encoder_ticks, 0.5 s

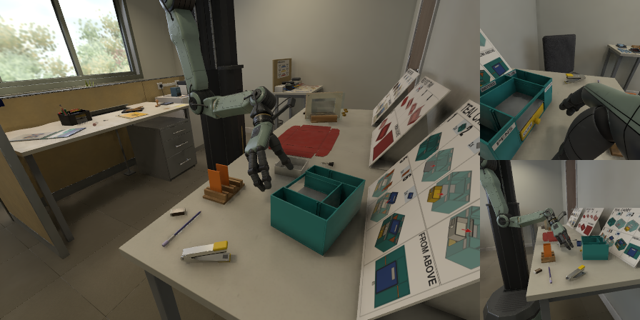R joints -79 5 97 -37 -73 100, 295 523 842, 7 51 -86, 99 -13 0, 115, tips 19 -13 147, 30 126 149, 8 126 150, -13 48 80. Torso joints 687. Base. Camera 820 756 1154, -75 -52 -41, -55 84 -7
1145,2102,3148,1625,1220,3184,115,19,-13,147,30,126,149,8,126,150,-13,48,80,687,0,0,2048

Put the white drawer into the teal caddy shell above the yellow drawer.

1066,1870,3356,1569,1299,3291,115,19,-14,148,30,126,149,8,126,150,-13,48,80,686,0,0,2048
